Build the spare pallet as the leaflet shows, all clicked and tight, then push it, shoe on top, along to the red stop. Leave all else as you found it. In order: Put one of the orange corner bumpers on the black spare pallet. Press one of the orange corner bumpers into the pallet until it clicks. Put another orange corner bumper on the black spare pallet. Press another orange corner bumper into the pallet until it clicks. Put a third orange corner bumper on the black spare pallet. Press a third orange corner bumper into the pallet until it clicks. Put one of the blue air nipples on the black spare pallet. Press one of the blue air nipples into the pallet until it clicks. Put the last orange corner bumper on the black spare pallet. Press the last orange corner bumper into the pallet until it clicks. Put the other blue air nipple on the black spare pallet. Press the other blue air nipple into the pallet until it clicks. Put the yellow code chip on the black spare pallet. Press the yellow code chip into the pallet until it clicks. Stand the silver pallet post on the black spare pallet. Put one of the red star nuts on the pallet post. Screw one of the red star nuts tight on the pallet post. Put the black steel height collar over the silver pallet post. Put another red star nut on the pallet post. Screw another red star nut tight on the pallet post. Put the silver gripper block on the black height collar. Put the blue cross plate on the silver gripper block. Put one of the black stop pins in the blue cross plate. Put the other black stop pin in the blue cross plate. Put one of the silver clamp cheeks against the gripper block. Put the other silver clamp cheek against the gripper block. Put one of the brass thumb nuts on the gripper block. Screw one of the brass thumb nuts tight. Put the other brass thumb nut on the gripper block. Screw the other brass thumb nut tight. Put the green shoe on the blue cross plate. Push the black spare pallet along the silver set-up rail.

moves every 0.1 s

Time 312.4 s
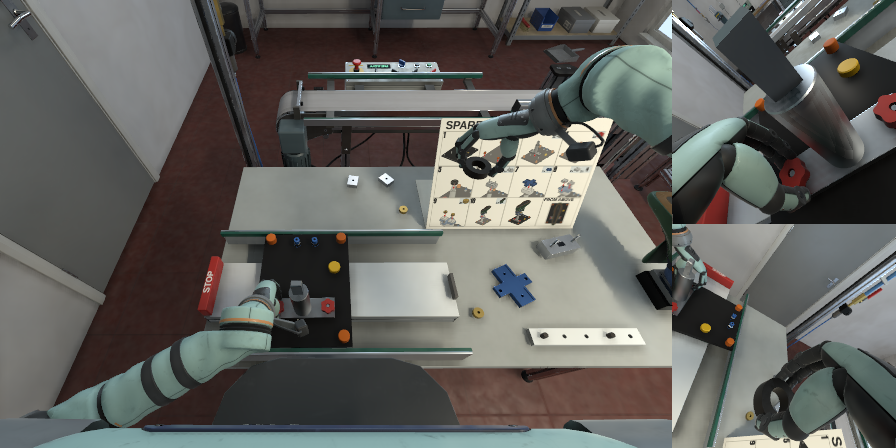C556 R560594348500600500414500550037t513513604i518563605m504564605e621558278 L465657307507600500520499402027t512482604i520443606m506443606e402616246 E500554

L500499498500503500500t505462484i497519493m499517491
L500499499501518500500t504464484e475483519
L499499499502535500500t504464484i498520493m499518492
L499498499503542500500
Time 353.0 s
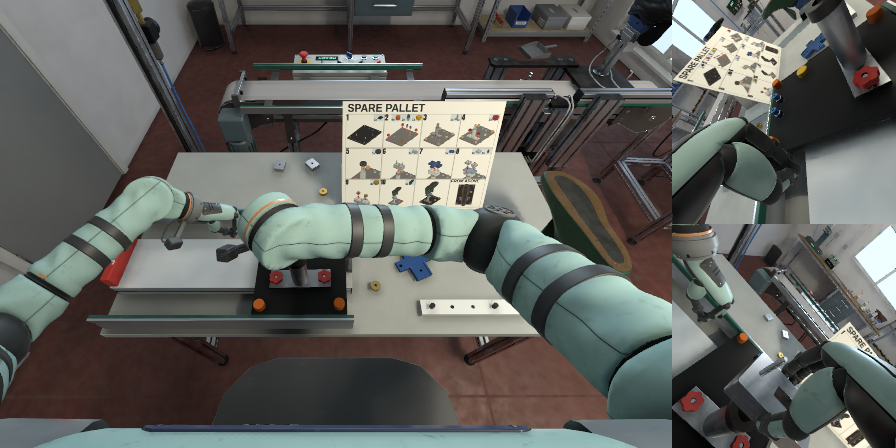C556 R476619325500600500497500600038t513513605i517564605m504564605e551588305 L436650349500600500413500450000t513462600i520461605m504462603e388597272 E500554

R501507499500497500500 Lt499505501i503499501m499498502
R502508498 Lt499509502i501496501m501496502
R502506498t500523495
Lt499505501m500498501
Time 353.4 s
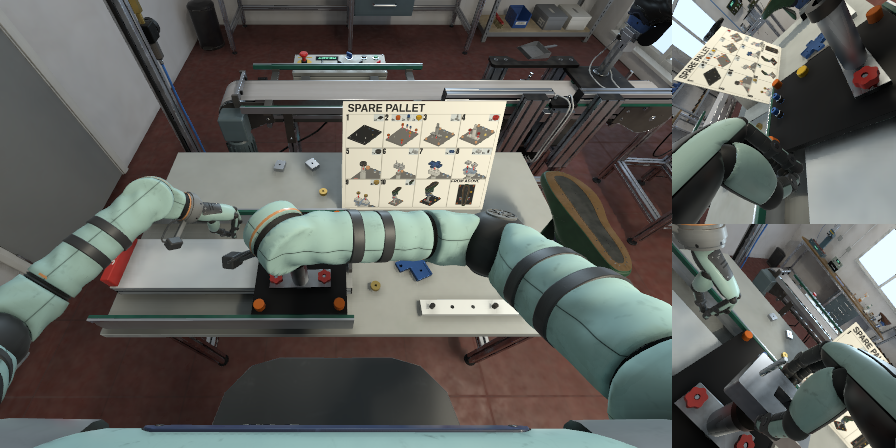C556 R476622325500600500495500600038t513513605i517564605m504564605e552589305 L436650349500600500413500450000t512469601i521460605m504459605e388597272 E500554

Lt500494498i500501499m500503498
Lt503480492i497508497m499510494
Lt505469483i495513492m498516489
R501499499 Lt504476488i496510495m498512492
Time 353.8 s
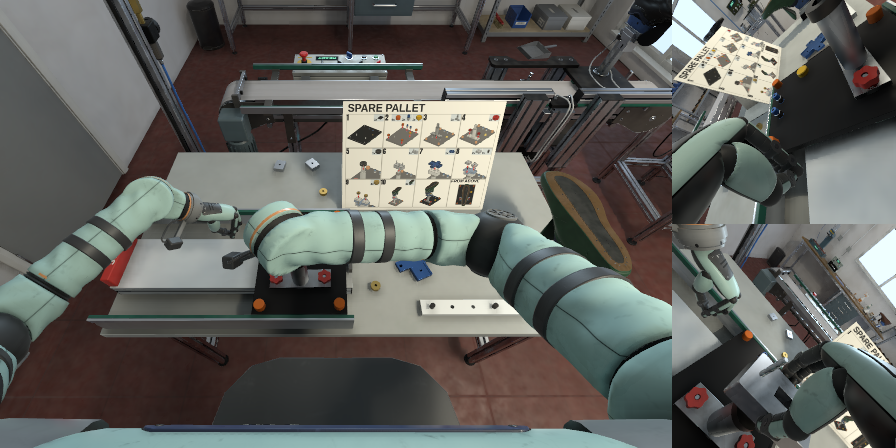C556 R476622325500600500495500600038t512513605i517564605m504564605e552589305 L436650349500600500413500450000t512463600i519463603m506461604e388597272 E500554

R501506499 Lt502485492i498505497m497508495
R501512499 Lt501493497i500502500m498504498
R501511499 Lt501501499i502499500m498500500
R501508499t501516497i500489498m500494499 Lt500507502i501495502m498498502
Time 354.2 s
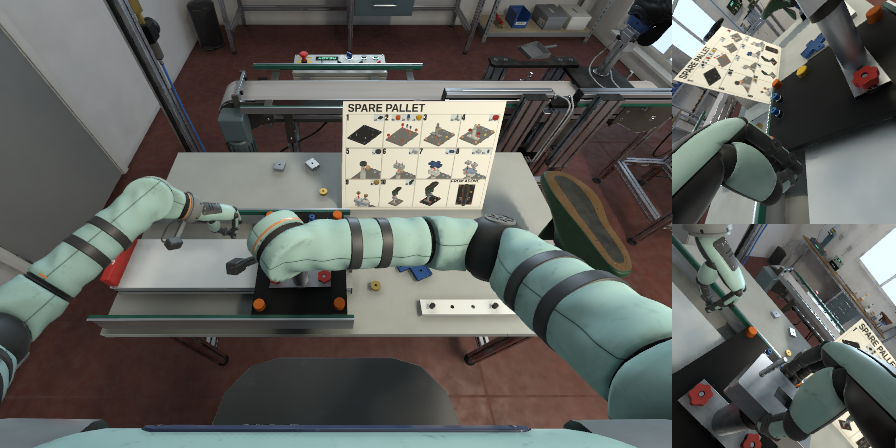C556 R476628325500600500495500600038t512513605i517564605m504564605e552590304 L436650349500600500413500450000t512464600i521461604m504460604e388597272 E500554

R501504499t500505500i500497500m500498500 Lt500507501
Rt500499500i500501500m500501500
Rt500499500i500502500m500502500 Lt501495499i499504499m500503498
Rt500499500i500502500m500502500 Lt503480492i496511495m499511493
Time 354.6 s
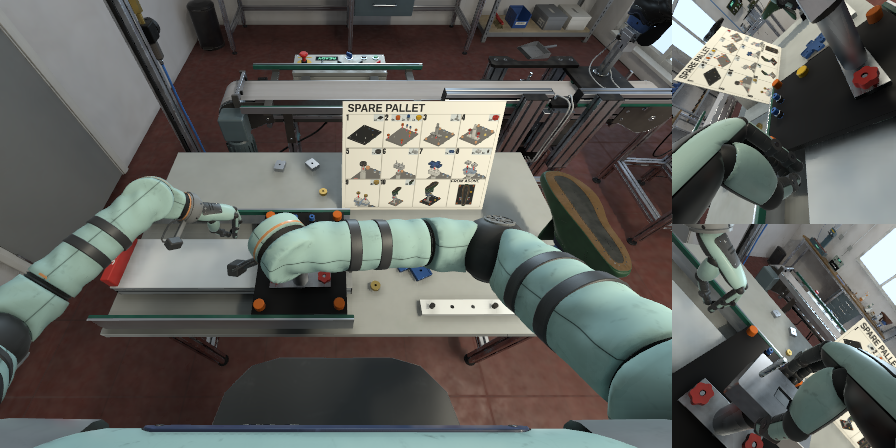C556 R476629325500600500495500600042t512511605i517566605m503566605e552591304 L436650349500600500413500450000t513467601i521460605m504460605e388597272 E500554

Rt500498500i500502500m500503500 Lt505469483i494517491m498516488
Rt500495500i500506500m500506500 Lt503477487i495512494m498512492
Rt501492500i500509500m500509500 Lt501485492i497506497m497507495
Rt501494500m500507500 Lt501493496i500504498m498503498
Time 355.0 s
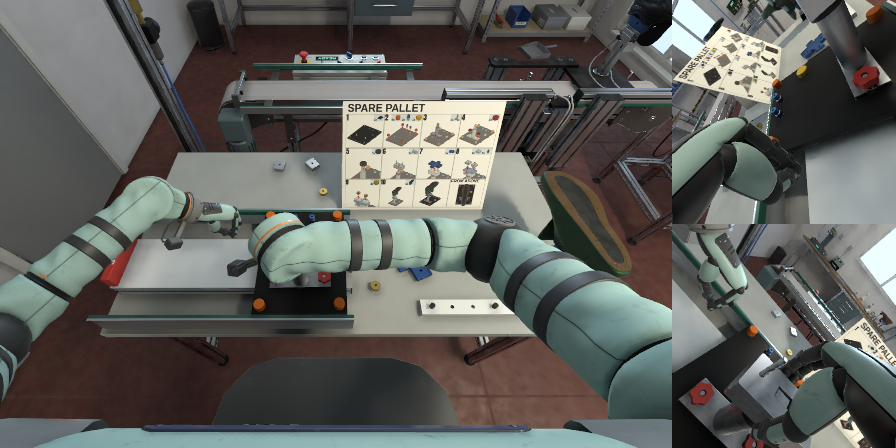C556 R476629325500600500495500600055t512505605i518573606m503573605e552591304 L436650349500600500413500450000t513463600i520461604m506462603e388597272 E500554

Lt499500500i501501500m498499501
Lt498507501i501496501m498497502
hold
hold
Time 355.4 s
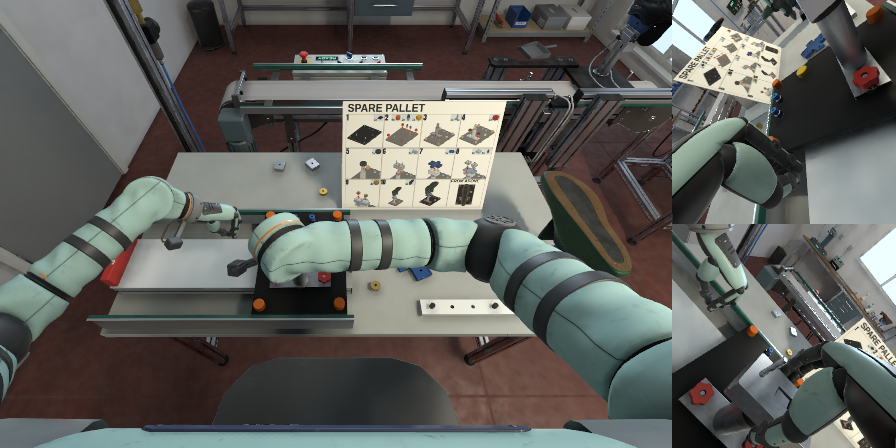C556 R476629325500600500495500600059t513503605i518575605m503575605e552591304 L436650349500600500413500450000t512468601i521460605m504459605e388597272 E500554

Lt500503501i500498500
Rt500501500 Lt502487496i498505498m500507496
R502496499 Lt504474488i496511494m499513491
R502487499 Lt505470483i495513492m499515489
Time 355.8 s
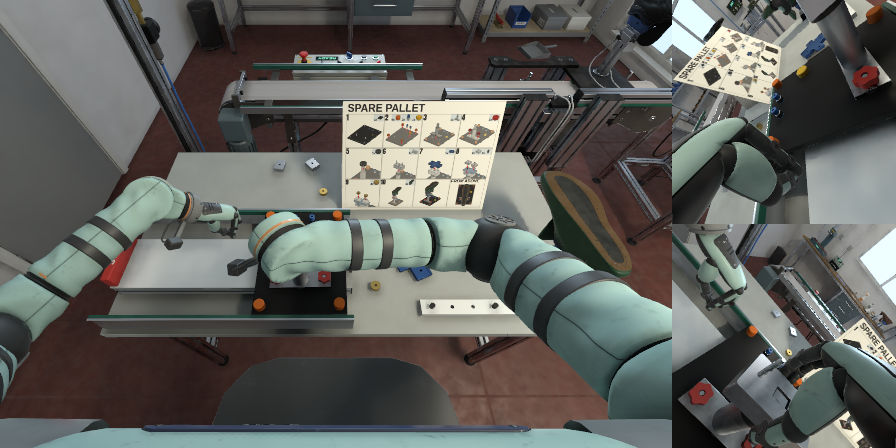C556 R477627325500600500495500600059t513503605i518575605m503575605e553591304 L436650349500600500413500450000t512463600i519462604m505462603e388597272 E500554

R501478499 Lt503480490i497509495m499509494
R500476499 Lt502489494i500506497m499506496
R500479498 Lt500497498i501502500m499502500
R501488498 Lt499504501i502498501m498498502
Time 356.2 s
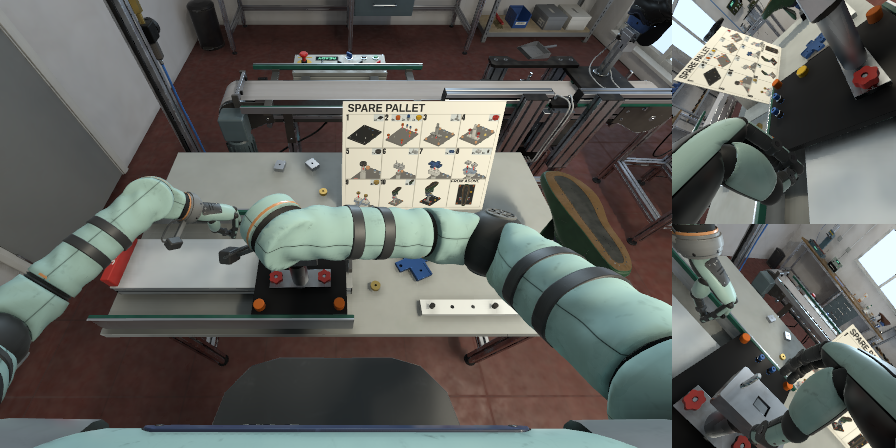C556 R476619325500600500495500600058t513504605i518575605m503575605e551589305 L436650349500600500413500450000t513464600i521461604m505461604e388597272 E500554

R501495499 Lt498507501i500496501m498497502
Li500497501
hold
Lt501488496i498507498m500506496
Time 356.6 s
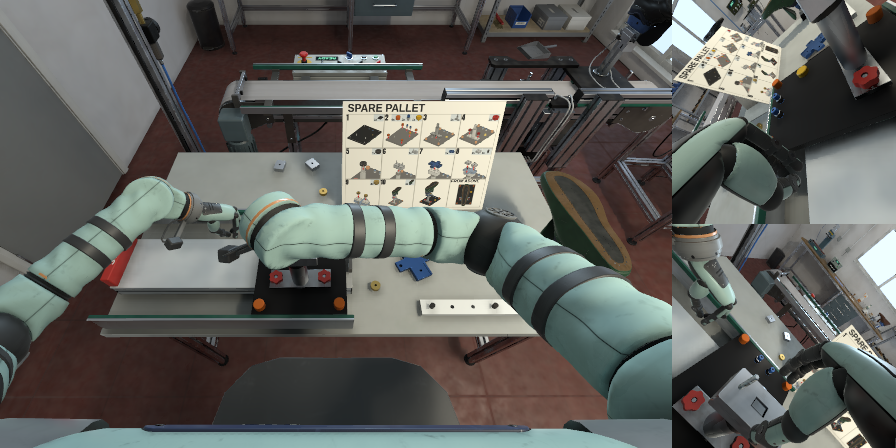C556 R476618325500600500495500600058t513504605i518575605m503575605e551588305 L436650349500600500413500450000t512469601i521457606m504459605e388597272 E500554

Rt500498500i500503500m500494499 Lt504474488i495514493m499513491
Rt500494500i498507500m500478490 Lt505470484i494516491m499515489
Rt500489499i496511499m501467475 Lt504476486m498513491
Rt500488498i496511498m502469463 Lt504477485i497513493
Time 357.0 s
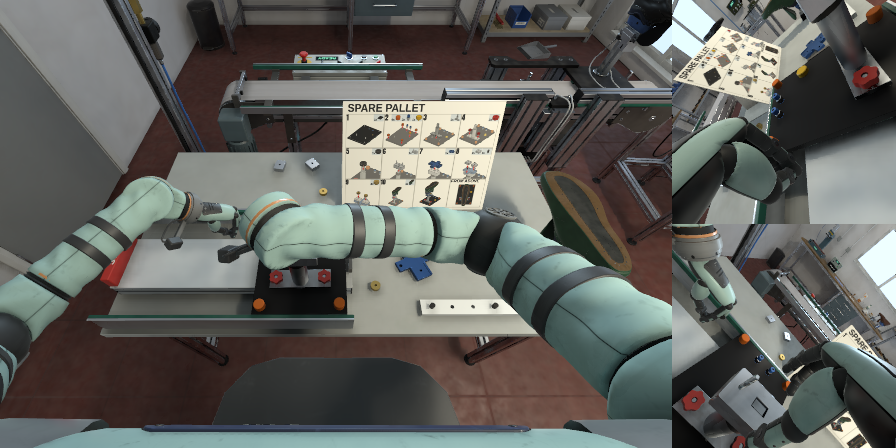C556 R476618325500600500495500600057t513496604i515584605m504547589e551588305 L436650349500600500413500450000t513462600i519462604m505461603e388597272 E500554

Lm497512492
Rt500495499m501494484 Lt503478484i498512494
Rm500498494
Rm500500495 Lt502479484i499512494m496511493
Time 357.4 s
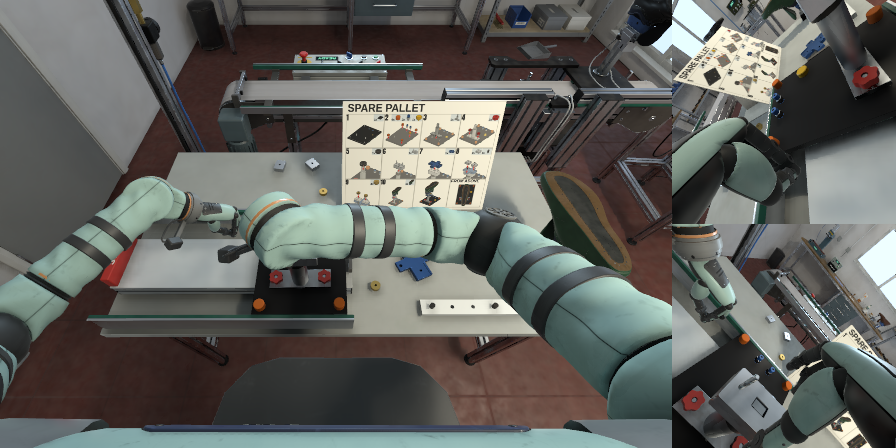C556 R476618325500600500495500600060t513489603i513589604m505536566e551588305 L436650349500600500413500450000t512463600i516460605m506462603e388597272 E500554

Lt502479484m496510493
Lt501485489i502509496m497507496
R504498499t500508502i499491502 Lt500492494i505504499m497502500
R514494502500502500500i499492502 Lt498499498i504498501m497498502
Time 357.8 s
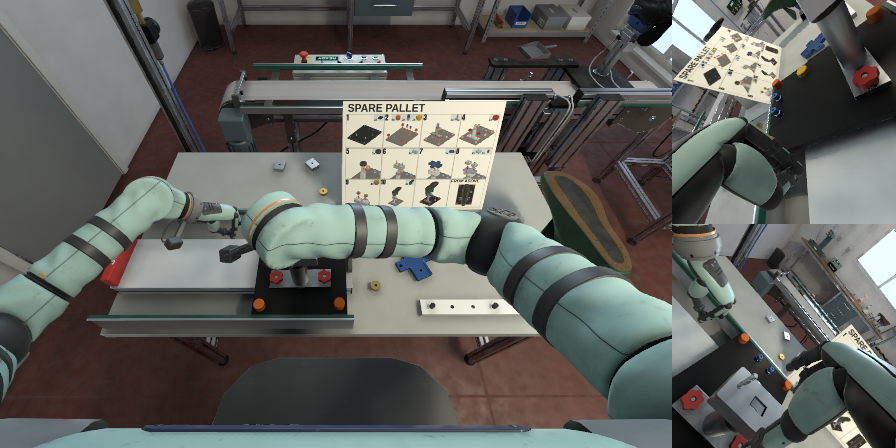C556 R478618325500600500495500600055t513492604i513585605m505537562e552588305 L436650349500600500413500450000t513464598i521462604m504462603e388597272 E500554

R527492506500504500500t500515503i500486503m500500498e522497503 Lt497507501i502492503m497494504
R542501510501506500500t500504500i500498500m500499500e536499500 Lt497510502i501493502
R553511513500509500500t500507501i500493501m500500499 Li501496501
R557517514500511500500t500497499i500503499m500500501 Lt501490497i498506498m500506497
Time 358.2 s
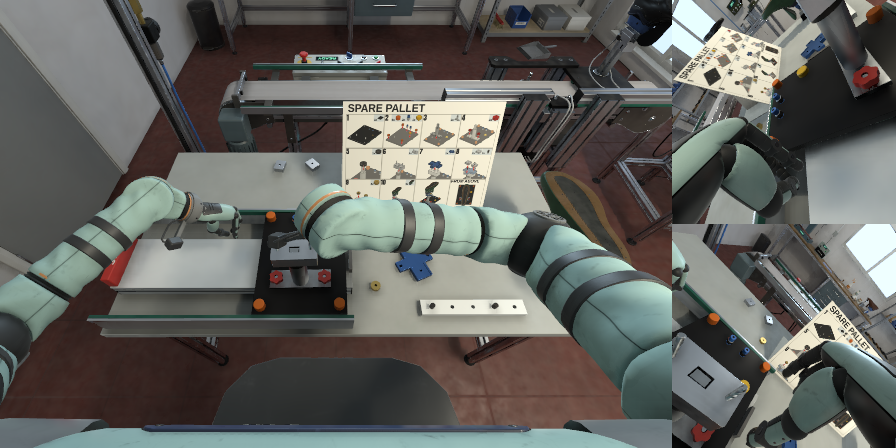C556 R497620330500600500507500600042t513501605i513577606m505536562e567589304 L436650349500600500413500450002t510472599i521458606m503457606e388597272 E500554

R557522514500512500500t500501500i500498500 Lt504474489i495513494m500513491
R555525513500513499500t500510500i500491500m500500498 Lt506469485i495515492m500516489
R553528513500514499500t500501500i500499500m500500501 Lt504480490i496509495m499511492
R551531513500514500500t500509500i500492500m500500498e533500483 Lt500490495i498505498m498507496
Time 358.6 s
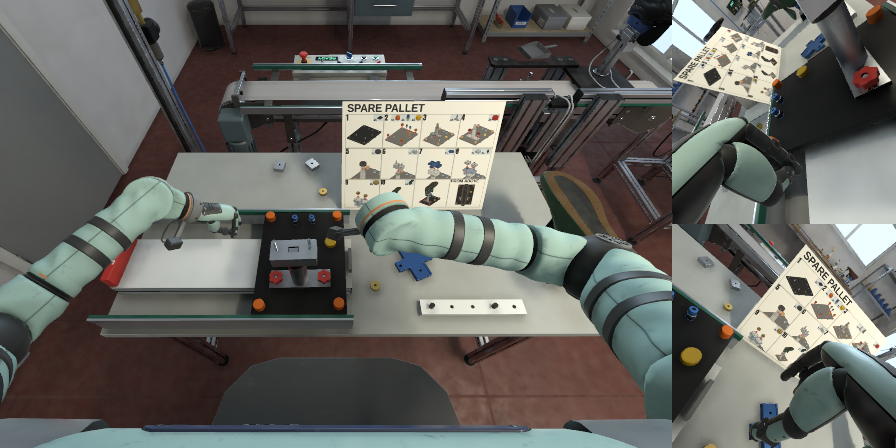C556 R521633337500600500527500596036t513505606i513573606m505536562e586591296 L435650349500600500413500450000t513461598i519460605m506462603e388597272 E500554

R550533513500514500500t500493499i500508499m500500501 Lt499497498i500504499m498503499
R548536512500513499500 Lt498504501i501501500m498499502
R544539511501512499500 Lt496511502i501496501m498496502
R538544509501511500500m500500501e510505487
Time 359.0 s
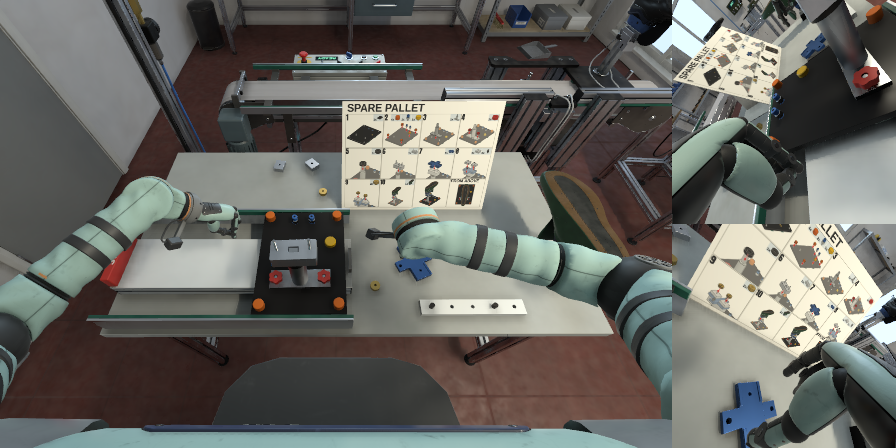C556 R539648342500600500543500590044t513501605i513579605m505536562e596592288 L435650349500600500413500450000t513463598i521460605m504462604e387597272 E500554

R532546507500509500500e503506491
R520540504500506500500e497509494 Lt500497500i499501500m500502499
R509530501501504500500e493509497 Lt503480493i497508497m499510494
R502515500e495506499 Lt505469484i495514492m498516489
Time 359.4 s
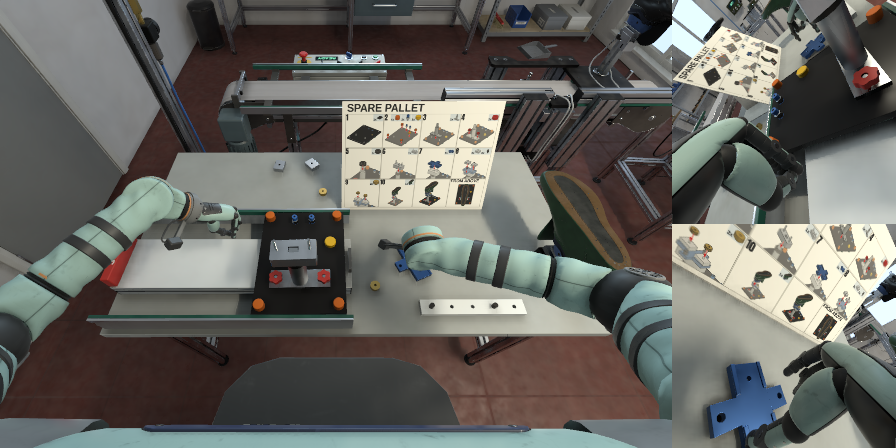C556 R549667344500600500553500585046t513499605i513579605m505536562e595596285 L435650349500600500413500450000t512465599i520462604m507461604e387597272 E500554

R500503499 Lt504474485
Lt503482491i497507496m496510494
Lt503489494i500503499m497506496
Lt502497498i502499501m497502499
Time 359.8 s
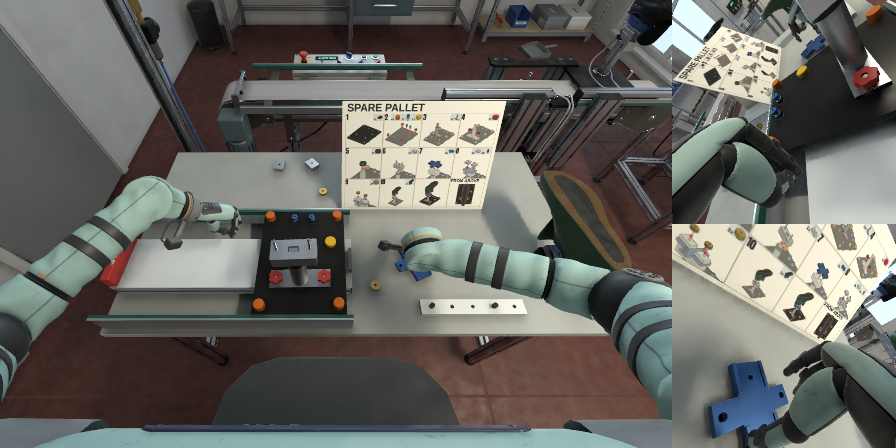C556 R549667344500600500553500585046t513499605i513579605m505536562e595596285 L435649349500600500413500450000t511463599i519462604m503460604e387597272 E500554

Lt501505501i503496502m499499501
Lt500509502i502495501m502497502
R499498500 Lt500508502
Lt500504502i500498500m501499500
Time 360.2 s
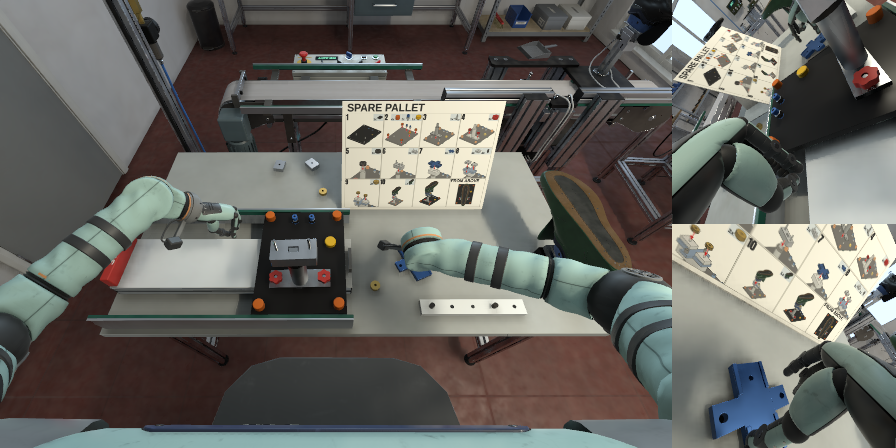C556 R549667344500600500553500585046t513499605i513579605m505536562e595596285 L435649349500600500413500450000t512470600i521460605m504458606e387597272 E500554

Lt502487496i498505498m500507496
R500499499 Lt504473488i496511494m499514491
Lt505471484i496513493m499515490
R501505499 Lt503481491i498509496m499509494
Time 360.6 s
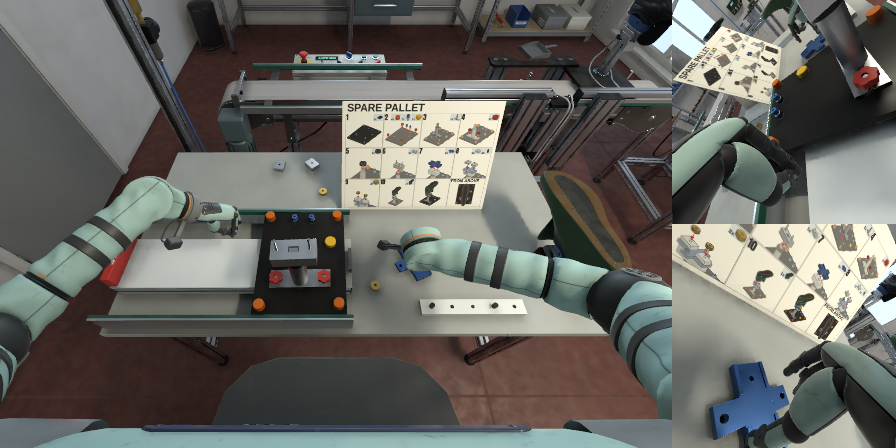C556 R549667344500600500553500585046t513499605i513579605m505536562e595596285 L435649349500600500413500450000t512463600i517461604m505462603e387597272 E500554

R502514500 Lt502489495i500506498m499505497
R503518500 Lt501497498i503503499m499502499
R502517499 Lt500505500i506499500m499498501
R501512499 Lt500507501i503497501m501497502
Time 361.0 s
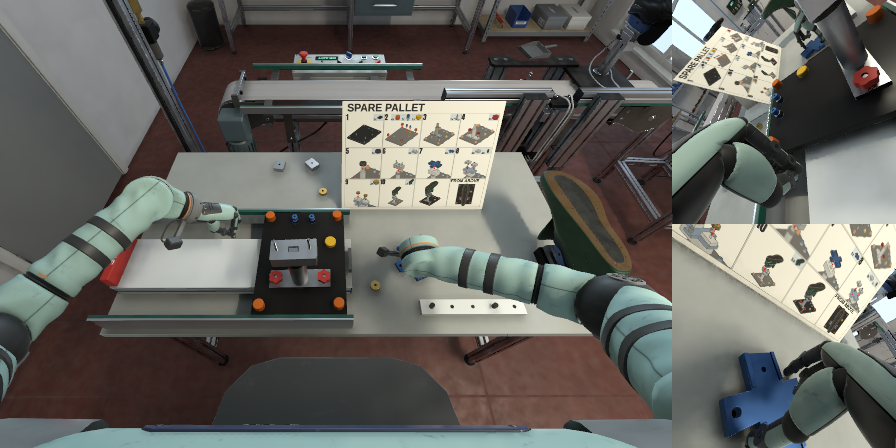C556 R549675344500600500553500585046t513499605i513579605m505536562e592599285 L435649349500600500413500450000t512465600i520461605m504461604e387597272 E500554

hold
hold
Lt502488496i499505498m500506496
Rt500505500i500495500 Lt504474488i496512494m499513491
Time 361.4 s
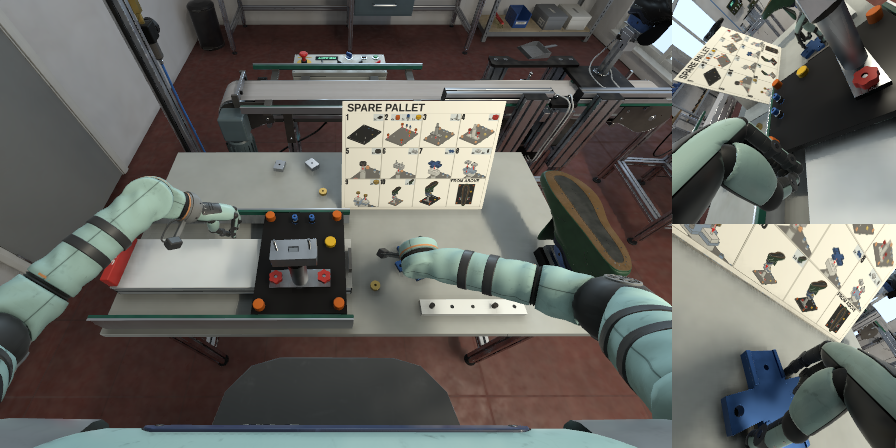C556 R549676344500600500553500585046t513499605i513579605m505536562e592599285 L435649349500600500413500450000t512466600i520462604m504461604e387597272 E500554

Lt505470484i495514492m499515489
Ri500495500 Lt504478488i497510494m499511492
Rt500504500i500495500 Lt502485492i500507496m498507495
Rt500504500i500495500 Lt501493496i501503499m499504498
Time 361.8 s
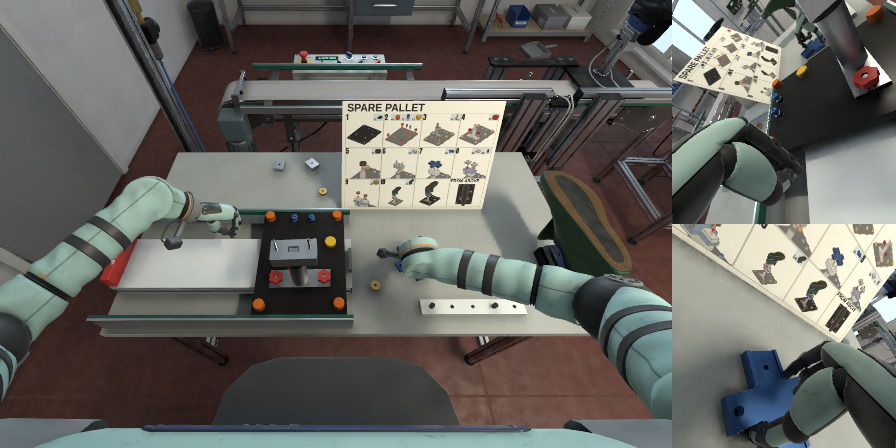C556 R550676344500600500553500585038t513504605i513574605m505536562e592599285 L435649349500600500413500450000t513463600i519462604m506461603e388597272 E500554

Rt500504500i500495500 Lt499501500i501499501m498500501
Rt500499500i500499500 Lt498508502i501495502m498497502
Rt500505500i500494500m500500499
Rt501511500i501488500m500500497 Li500497501
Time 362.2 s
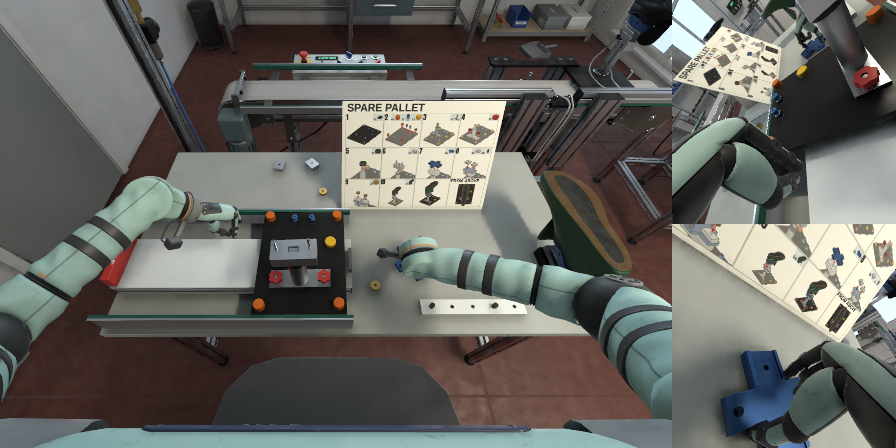C556 R550676344500600500553500585036t513505605i513572605m505536562e592599285 L435649349500600500413500450000t512469601i522458606m504459605e387597272 E500554

Rt501514499i501486499 Lt500495498i498503499m500503498
Rm500500497 Lt503480491i496510495m499510493
Rt500514499i501485499m500500497 Lt505469483i494517491m499516489
Lt504477488i496512494m498512492
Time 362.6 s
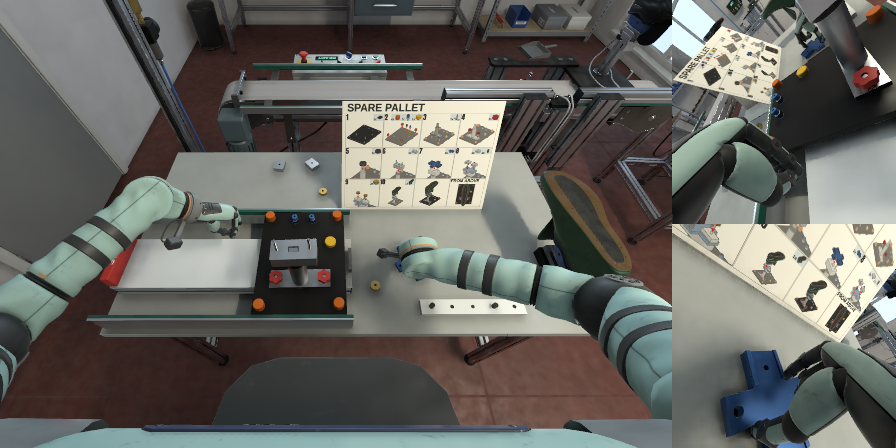C556 R550676344500600500553500585034t513507604i513570605m505537558e592599285 L435649349500600500413500450000t512463600i519463603m506461603e387597272 E500554

Rm500500497 Lt502484492i498506497m497508495
Lt501492496i500503499m498504498
R500491499 Lt500500499i501499500m498501500
R499480499500499501500t501514499m500500498 Lt499507502i501495502m498498502
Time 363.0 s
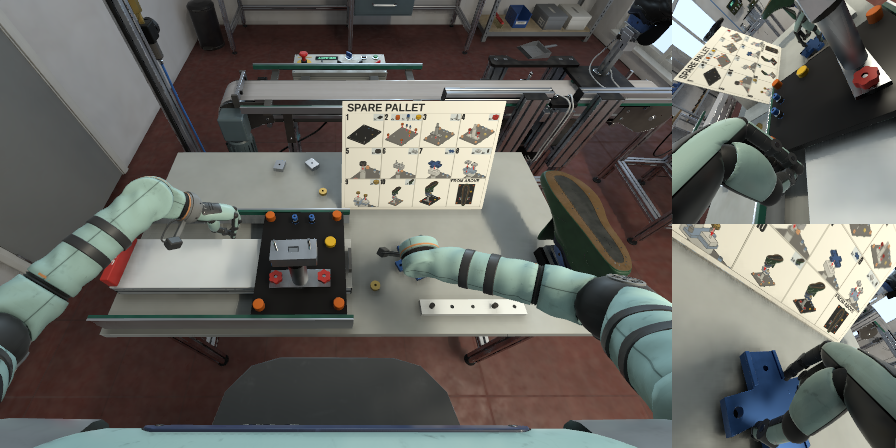C556 R549673344500600500553500585034t513506605i513570606m505537556e592599284 L435649349500600500413500450000t512464600i521461604m504460604e387597272 E500554

R497468498500496500500e512486504 Lt499507502
R492457497500492500500e514481507
R486453496500489500500i501486498m500501498e512481507 Lt500495499i498503499m500503498
R481454494500487500500e508484508 Lt503480491i496511495m499510493
